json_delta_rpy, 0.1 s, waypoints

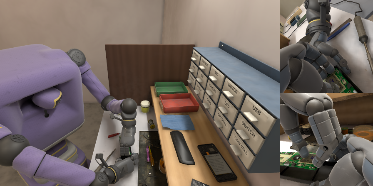R 559 132 16, -50 61 -62, 70 70 13, 47, tips 20 9 106, 26 72 106, 7 72 106. L 548 139 55, -2 4 -100, -60 80 4, 20, tips 18 -19 106, 26 -54 107, 7 -54 107. Camera 893 -230 650, -51 70 -51, 81 59 1

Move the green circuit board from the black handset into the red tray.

{"right": {"position": {"x": -0.2, "y": -0.2, "z": 0.8}, "rotation": {"roll": -0.1, "pitch": 0.0, "yaw": 0.0}, "grip": 0.65, "thumb": {"thumb_x": 0.0, "thumb_y": -4.0, "thumb_z": 0.0}, "index": {"index_x": 0.0, "index_y": 4.0, "index_z": 0.0}, "middle": {"middle_x": 0.0, "middle_y": 4.0, "middle_z": 0.0}}, "left": {"position": {"x": -3.3, "y": 5.3, "z": 30.4}, "rotation": {"roll": 0.0, "pitch": 0.1, "yaw": -0.1}, "grip": 0.07, "thumb": {"thumb_x": 2.3, "thumb_y": -30.0, "thumb_z": -11.2}, "index": {"index_x": 0.0, "index_y": 20.9, "index_z": -11.1}, "middle": {"middle_x": 0.0, "middle_y": 12.9, "middle_z": -5.1}}}
